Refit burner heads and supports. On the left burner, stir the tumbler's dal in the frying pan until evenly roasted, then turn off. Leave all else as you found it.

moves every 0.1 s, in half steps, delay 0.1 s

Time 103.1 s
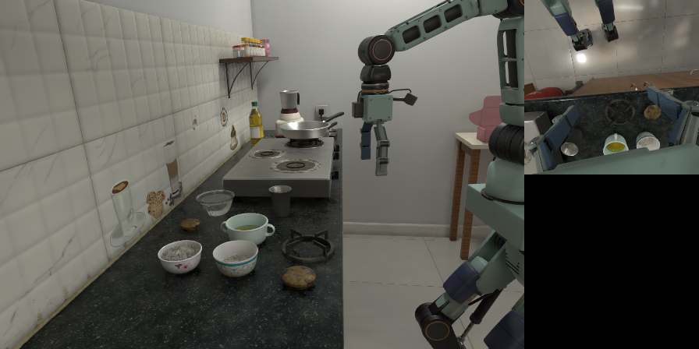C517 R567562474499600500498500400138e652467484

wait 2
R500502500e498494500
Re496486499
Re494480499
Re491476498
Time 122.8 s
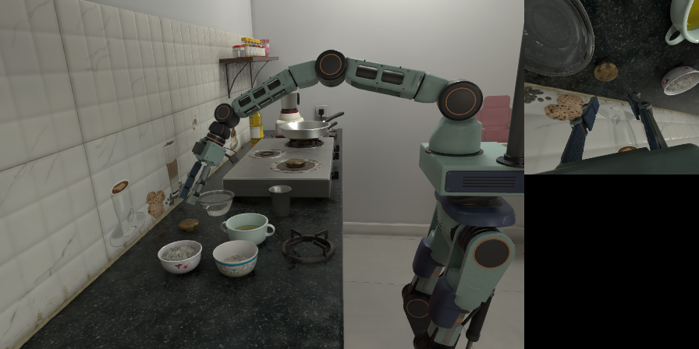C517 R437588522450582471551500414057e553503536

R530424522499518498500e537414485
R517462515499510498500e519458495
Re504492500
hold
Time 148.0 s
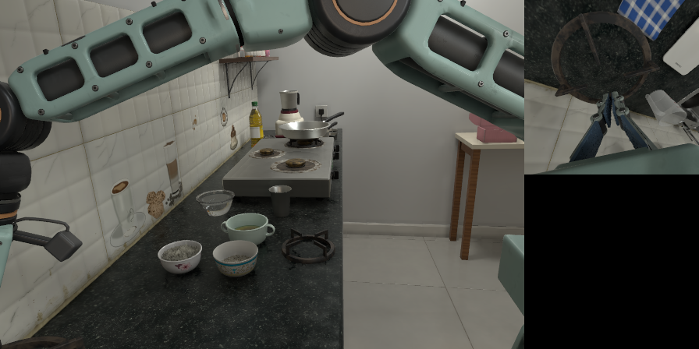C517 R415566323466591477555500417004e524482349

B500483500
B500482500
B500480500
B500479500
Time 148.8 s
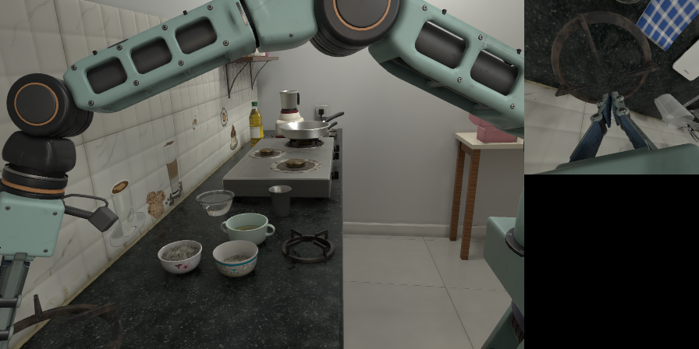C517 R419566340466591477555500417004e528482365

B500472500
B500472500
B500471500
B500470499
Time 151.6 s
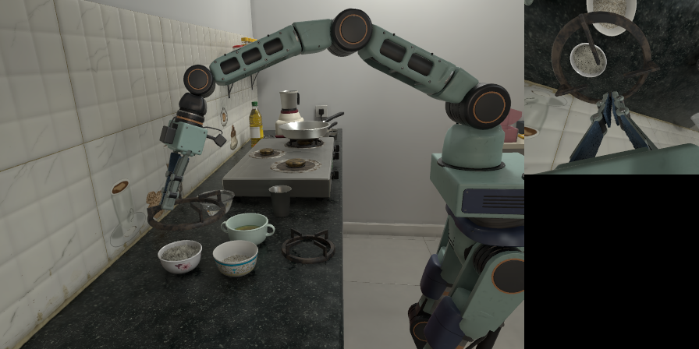C517 R443566449466591477555500416004e551482474

B500459500
B500459500
B500460500
B500460500
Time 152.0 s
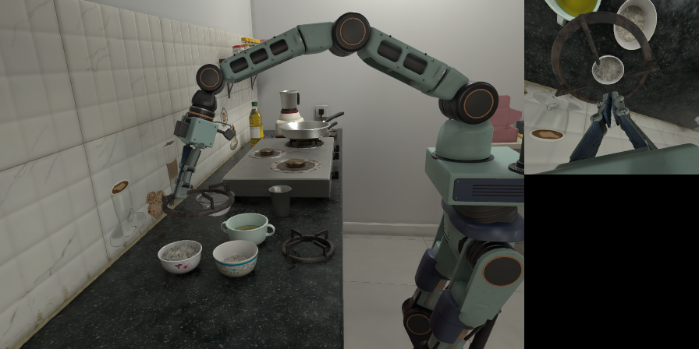C517 R447566466466591477555500416004e555482491

B500461500
B500461500
B500462499
B500462499
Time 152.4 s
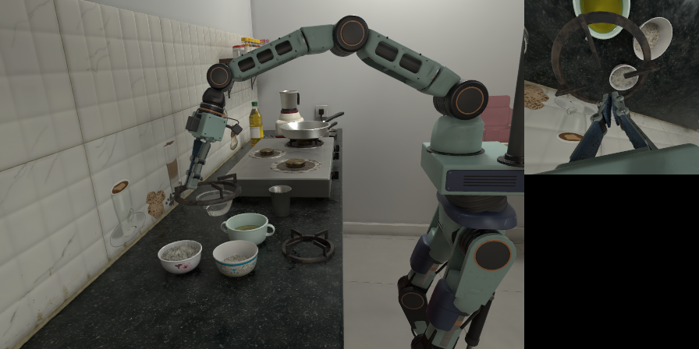C517 R450566483466591477555500416004e559482508

B500463500
B500464500
B500465500
B500466500
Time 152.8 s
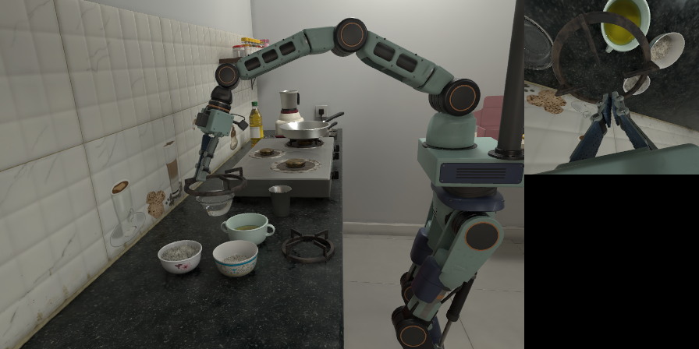C517 R454566499466591477555500416004e562482524

B500466500
B500467500
B500468500
B500469500
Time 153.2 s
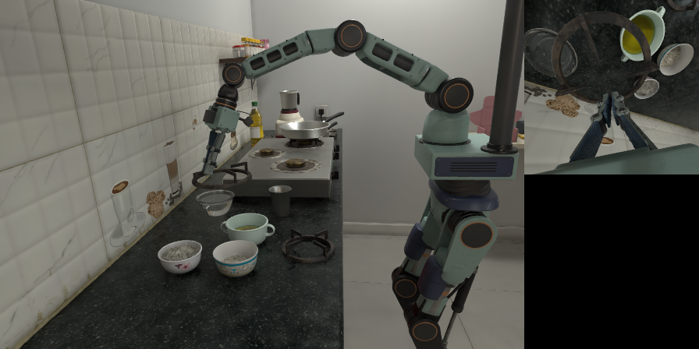C517 R457566513466591477555500416004e565482538

B500470500
B500471500
B500472500
B500473500
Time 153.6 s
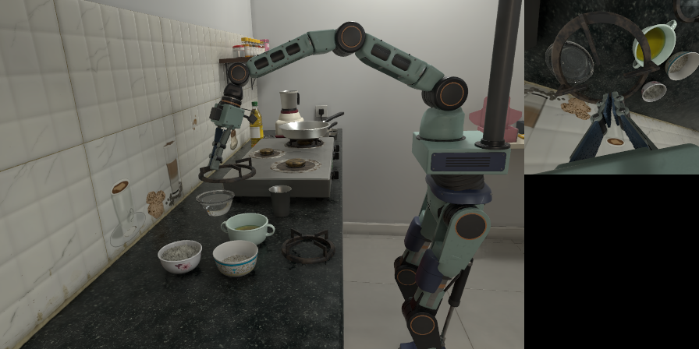C517 R460566526466591477555500416004e568482551

B500475500
B500476500
B500477500
B500479500
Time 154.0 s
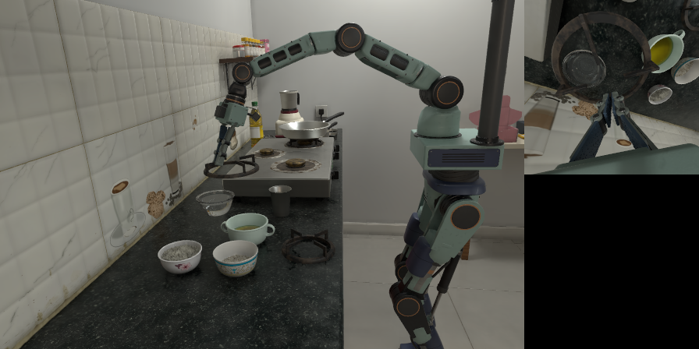C517 R462566536466591477555500416004e571482562

B500480500
B500481500
B500482500
B500484500
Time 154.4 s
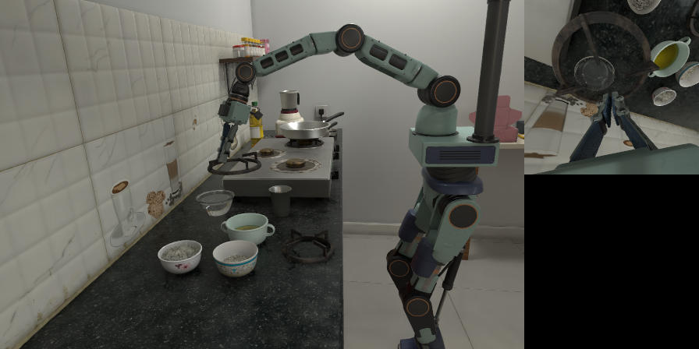C517 R464566545466591477555500416004e573482570

B500486499
B500487500
B500488500
B500489500
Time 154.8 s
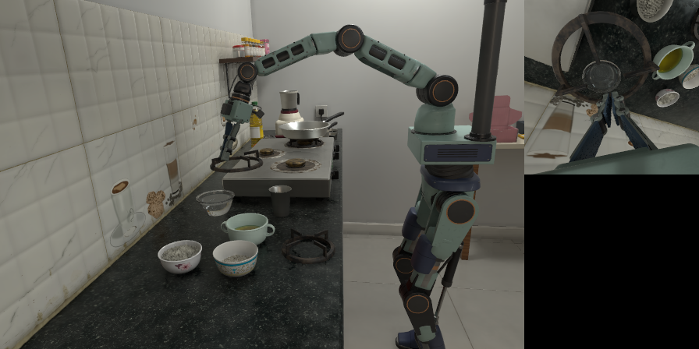C517 R465566551466591477555500416004e574482577

B500491500
B500493500
B500494500
B500495500
